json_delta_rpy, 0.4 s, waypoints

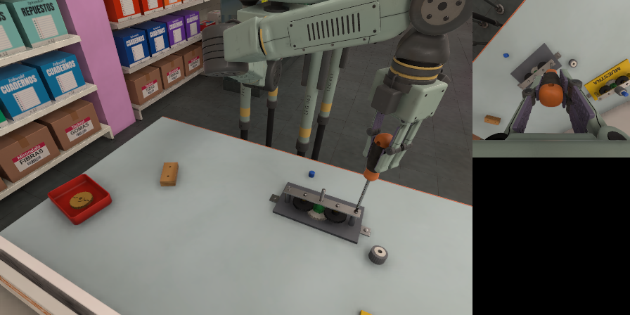R 529 427 209, -1 0 -100, 52 85 0, 29. Base. Camera 1002 440 520, -64 -45 -63, -57 82 0

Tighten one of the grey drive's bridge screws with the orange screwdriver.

{"arm": {"position": {"x": 1.3, "y": 1.7, "z": -1.0}, "rotation": {"roll": 0.0, "pitch": 0.0, "yaw": -53.2}, "grip": 0.00}, "base": {"forward": -0.1, "left": 0.0, "turn_left": 0.0}}
